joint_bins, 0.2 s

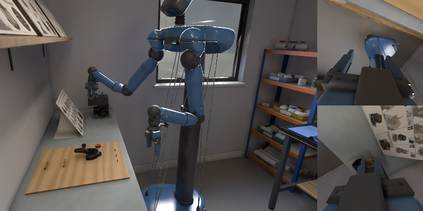R joints 39 31 89 0 -113 -102, 503 -553 1071, 10 -8 -99, 89 -44 12, 24. L joints 5 -20 131 0 -111 -5, 300 234 954, 0 0 -100, 0 -100 0, 94. Torso joints 789. Base. Camera 758 1171 1541, -44 -85 -30, -89 45 4

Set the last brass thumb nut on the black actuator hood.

140 151 95 128 127 105 0 128 128 128 128 128 128 255 128 128 128 128
